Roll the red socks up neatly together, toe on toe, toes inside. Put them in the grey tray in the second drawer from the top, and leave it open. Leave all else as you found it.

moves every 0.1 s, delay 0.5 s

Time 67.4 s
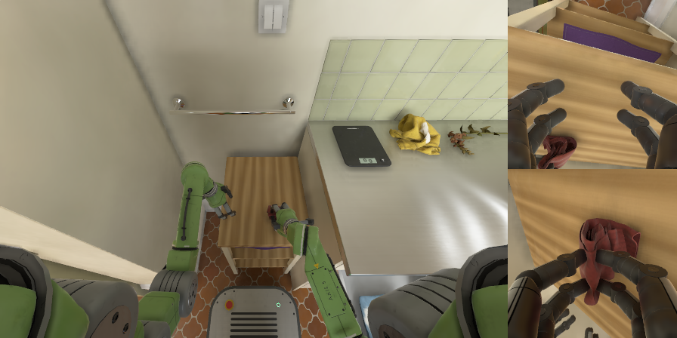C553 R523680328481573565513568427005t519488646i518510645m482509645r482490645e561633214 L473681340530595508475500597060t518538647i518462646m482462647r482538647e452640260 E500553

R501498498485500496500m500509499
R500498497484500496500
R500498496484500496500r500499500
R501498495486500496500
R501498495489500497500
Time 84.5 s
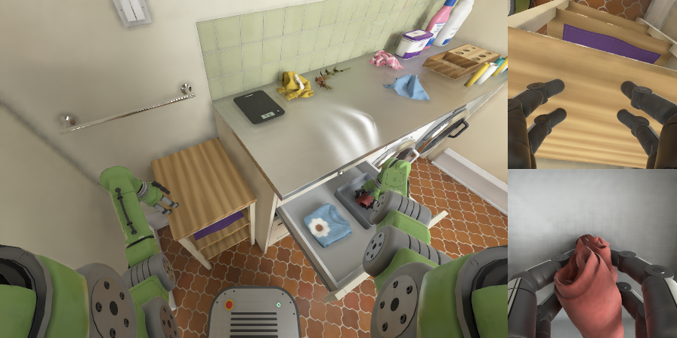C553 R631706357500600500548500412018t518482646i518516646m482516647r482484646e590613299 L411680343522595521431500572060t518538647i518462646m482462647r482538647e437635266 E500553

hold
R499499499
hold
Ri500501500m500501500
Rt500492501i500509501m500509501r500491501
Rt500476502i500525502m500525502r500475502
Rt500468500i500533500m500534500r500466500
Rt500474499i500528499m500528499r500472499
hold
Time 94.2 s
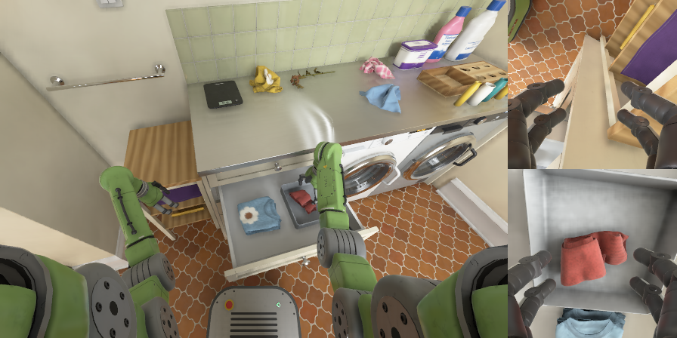C553 R561691361500600501539501408088t518448647i518552646m482552647r482448647e554629283 L411680343522595521431500572060t518538647i518462646m482462647r482538647e437635266 E500553

R501499500
R502499501
hold
R501500499
hold
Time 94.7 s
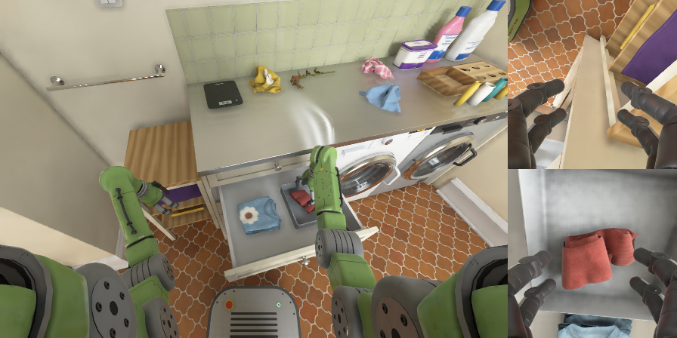C553 R561691361499600502539502408088t518448647i518552646m482552647r482448647e554629283 L411680343522595521431500572060t518538647i518462646m482462647r482538647e437635266 E500553

hold
R497508501497503499500
R495518502495506498500
R496526502496505498500
R499527501
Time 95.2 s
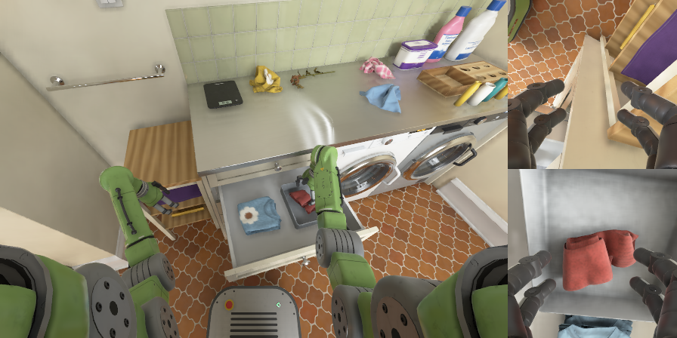C553 R561691361499600502540502408088t518448647i518552646m482552647r482448647e554629283 L411680343522595521431500572060t518538647i518462646m482462647r482538647e437635266 E500553

R500523499500500500500
R500516498
R500511499
R500507499
R501503500
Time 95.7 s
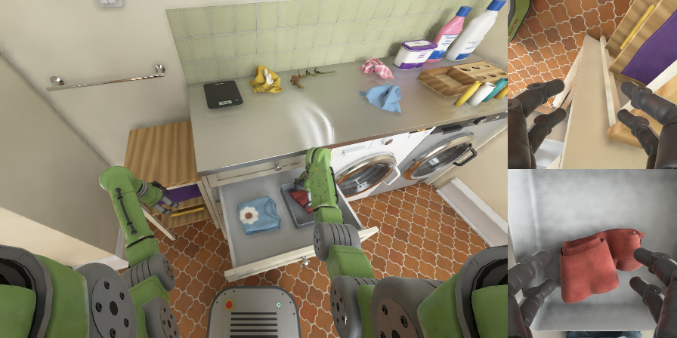C553 R560702362502600496534496406088t518448647i518552646m482552647r482448647e554629287 L411680343522595521431500572060t518538647i518462646m482462647r482538647e437635266 E500553

hold
hold
hold
R501500497
R502498495r500499500
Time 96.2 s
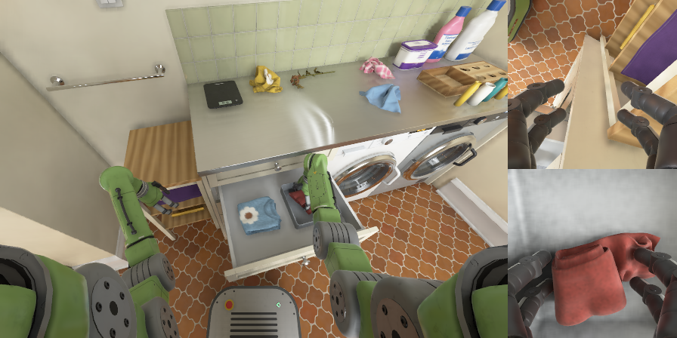C553 R560706362501600496534496406089t518448647i518553646m482552647r482448647e554630288 L411680343522595521431500572060t518538647i518462646m482462647r482538647e437635266 E500553

R503498492
R505498489i500499501
R506499485
R507500483
R507500483
R507500483
R506500486
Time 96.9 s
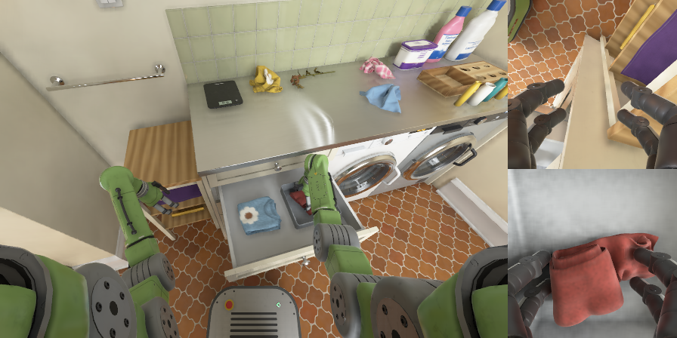C553 R560706360502600496534496406088t518448647i518552646m482552647r482448647e554631285 L411680343522595521431500572060t518538647i518462646m482462647r482538647e437635266 E500553

R505501489i500501499
R503503493
R501505495
R500504498
Ri500502500r500501500
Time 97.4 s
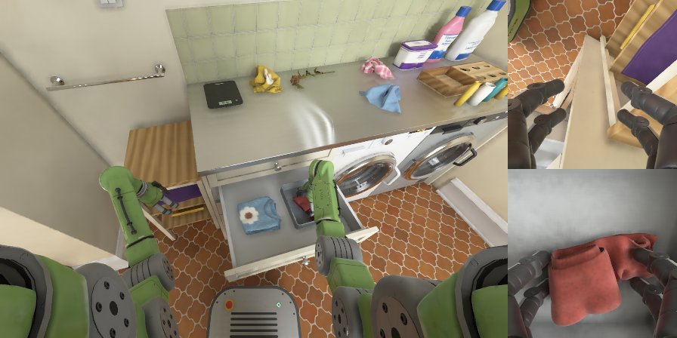C553 R564706352501600497534496406087t518448647i518551647m482552647r482448647e554634277 L411680343523595521431500572060t518538647i518462646m482462647r482538647e437635266 E500553

hold
hold
R500499499
R500494500t500503500i500496501m500498500r500504501
R499486502t500508500i500490501m500492500r500509501
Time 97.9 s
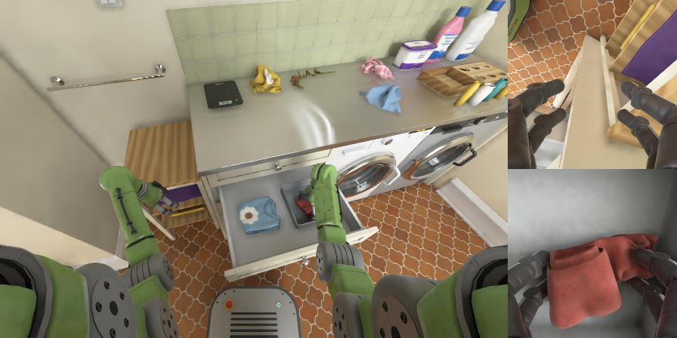C553 R565706350502600497534497406088t518448647i518552646m482552647r482448646e555635276 L411680344523595521431500572060t518538647i518462646m482462647r482538647e437635266 E500553

R499479502t500512500i500487500m500489500r500512500
R499477502i500488500m500488500r500511500
R499480501t500506500i500488500m500488500r500511500
R498488502t500504500i500488500m500488500r500512500
R497495503499500500500t500507500i500488500m500488500r500512500
R497500504t500512500i500495500m500489500r500511500
R497500504499501499500t500512500i500495500m500494500r500506500
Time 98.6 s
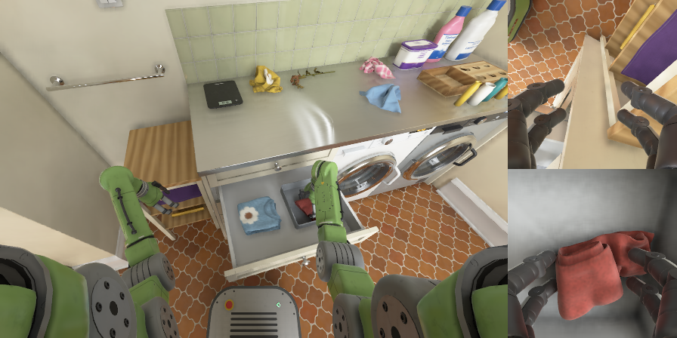C553 R564700351501600497534496406069t518457647i518542647m482544647r482457647e554633276 L411680343522595521431500572060t518538647i518462646m482462647r482538647e437635266 E500553

R497500503499501499500t500501500
R496499504499501500500t500503499i500490498m500491498r500509498
R496500504499501500500t500503500i500498500m500498500r500501500
R496500504t500504499i500497499m500497499r500503499
R497500504499500500500t500507498i500494498m500493498r500506498
